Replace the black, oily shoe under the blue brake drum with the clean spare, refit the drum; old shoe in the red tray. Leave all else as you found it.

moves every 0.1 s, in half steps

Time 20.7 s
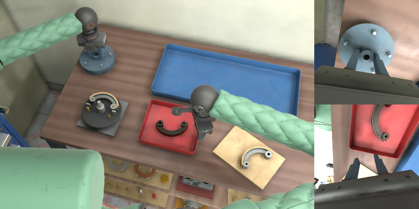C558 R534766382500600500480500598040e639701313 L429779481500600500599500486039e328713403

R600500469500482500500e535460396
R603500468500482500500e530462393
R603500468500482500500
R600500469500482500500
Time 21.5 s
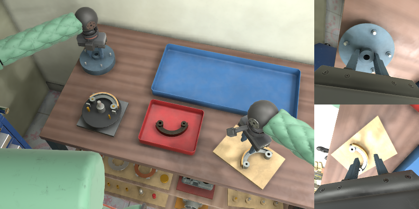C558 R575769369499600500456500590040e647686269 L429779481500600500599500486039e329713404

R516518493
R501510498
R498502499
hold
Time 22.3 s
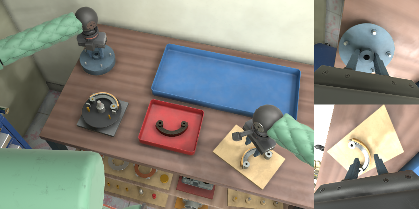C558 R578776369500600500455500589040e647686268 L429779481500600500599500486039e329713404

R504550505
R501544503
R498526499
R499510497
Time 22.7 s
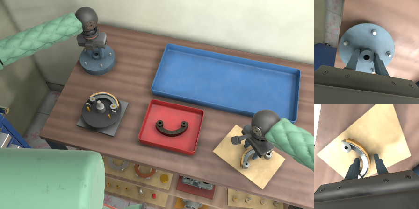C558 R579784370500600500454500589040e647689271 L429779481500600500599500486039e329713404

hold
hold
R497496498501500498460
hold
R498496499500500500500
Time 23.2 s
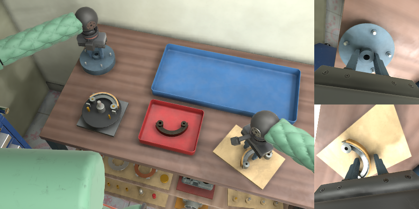C558 R579784370500600500454500589030e647689271 L429779481500600500599500486039e329713404

hold
hold
hold
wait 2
R499484497
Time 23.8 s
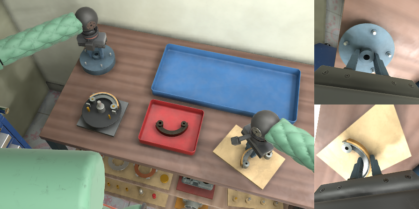C558 R579784370500600500454500589021e647689271 L429779481500600500599500486039e329713404

R497466498
R491440500500496500500
R480426503500492500500
R455434507500480500500
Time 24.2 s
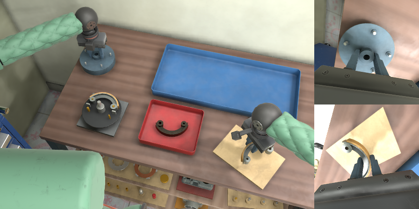C558 R576772370500600500450500587021e647687269 L429779481500600500599500486039e329713404

R434458511500470500500
R421476513500464500500e495518578
R419486514500462500500e492522585
R417488513500462500500e487528589
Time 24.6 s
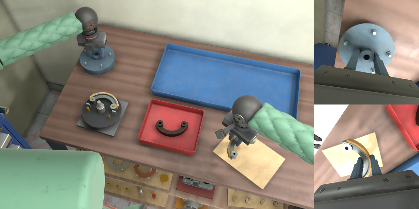C558 R560767374500600500429500570021e647690282 L429779481500600500599500486039e329713404

R415490512500462500500e483532591
R417490513500462500500e483528591
R417490513500462500500
R415488512500462500500
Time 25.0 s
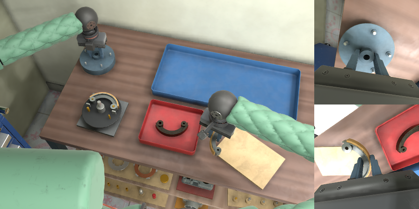C558 R542766377500600500412500547021e644696300 L429779481500600500599500486039e329713404

R417488513500462500500
R419490514502462501500
R417490513502462501500
R417488513500462500500
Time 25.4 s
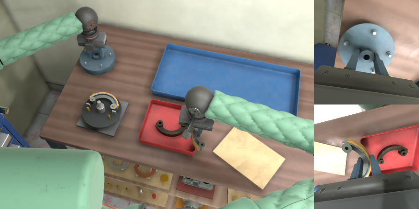C558 R525764381500600500402500521021e637701319 L429779481500600500599500486039e329713404

R416488515500462500500e451514599
R419490514500462500500
R415490512500462500500
R415490512500462500500
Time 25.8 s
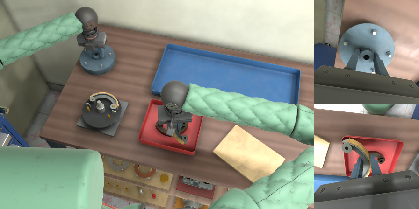C558 R508763384500600500400500492021e627704339 L429779481500600500599500486039e329713404

R420490512500462500500
R420490512500462500500
R417490513500462500500
R417488513502462501500e432502577
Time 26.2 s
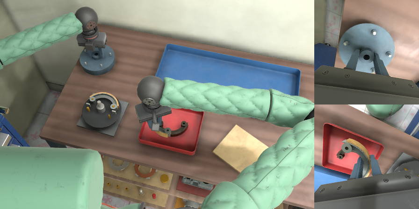C558 R490761388501600500407500464021e614706357 L429779481500600500599500486039e329712404

R419488514501462503500e433498570
R420490512499462502500
R420490512500462500500
R420490512502464501500
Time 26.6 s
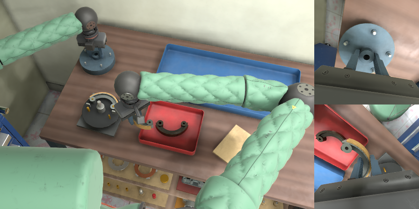C558 R473759392500600500420500439021e599705373 L428779481500600500599500486039e329713404

R420490512502462501500
R420490512500462500500
R417488513500462500500
R420488512502462501500
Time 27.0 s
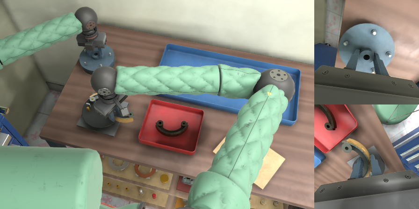C558 R455758395500600500440500420021e582705385 L428779481500600500599500486039e329712404

R421490513502462501500
R424494513500462500500
R425502511500464500500
R442522509501472503500
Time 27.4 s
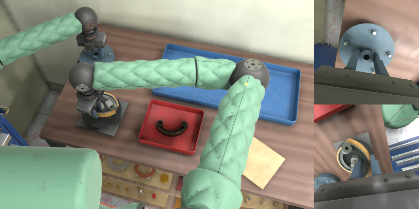C558 R439758398500600500464500407021e566704394 L428779481500600500599500486039e329712404

R460542505501482503500
R484542500500492500500
R497528498
R503512499502500501500
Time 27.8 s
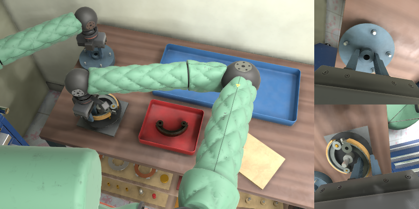C558 R435766399500600500470500405021e560708395 L428779481500600500599500486039e329712404

hold
R502498497
hold
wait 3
R504496497
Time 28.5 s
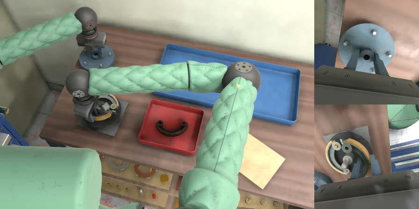C558 R435766399500600500470500405021e561708395 L428779481500600500599500486039e329712404

hold
hold
hold
R501506498
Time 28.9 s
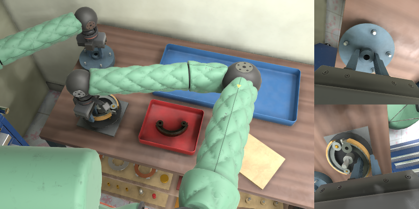C558 R435766399500600500470500405021e561708395 L428779481500600500599500486039e329712404

R501514498
R501520498
R501522498
R501524498
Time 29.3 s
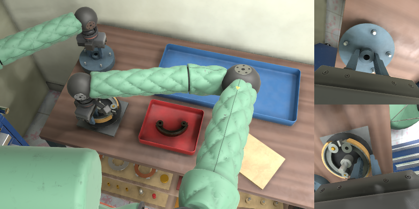C558 R435772399500600500470500405021e561711394 L428779481500600500599500486039e329712404

R501524498
R501520498
R501514498
R502506497
